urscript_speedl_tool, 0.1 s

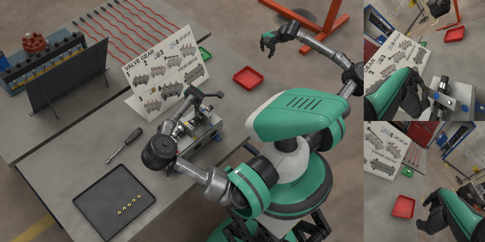R 363 1153 1266, 0 100 -1, -43 1 90, 22, tips 15 21 124, 16 72 125, 6 44 74, -10 40 66, -21 39 60. L 42 1251 1032, 0 100 -1, 2 -1 -100, 1, tips 18 -35 106, 19 -56 108, 6 -45 63, -10 -43 56, -22 -42 51. Base. Camera 1404, -1 80 61, 100 2 0

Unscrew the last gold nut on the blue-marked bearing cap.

speedl(in_tool([0.000, 0.000, 0.000, 0.00, 0.00, 0.00]), a=5) # right
rq_move(196) # right
set_thumb([0.000, 0.000, 0.000]) # right
set_index([0.000, 0.000, 0.000]) # right
set_middle([0.000, 0.000, 0.000]) # right
set_ring([0.000, 0.000, 0.000]) # right
set_little([0.000, 0.000, 0.000]) # right
speedl(in_tool([-0.006, 0.007, 0.000, -0.02, 0.00, -1.93]), a=5) # left
rq_move(255) # left
set_thumb([0.000, 0.000, 0.000]) # left
set_index([0.000, 0.000, 0.000]) # left
set_middle([0.000, 0.000, 0.000]) # left
set_ring([0.000, 0.000, 0.000]) # left
set_little([0.000, 0.000, 0.000]) # left
set_base([0.000, 0.000, 0.00])
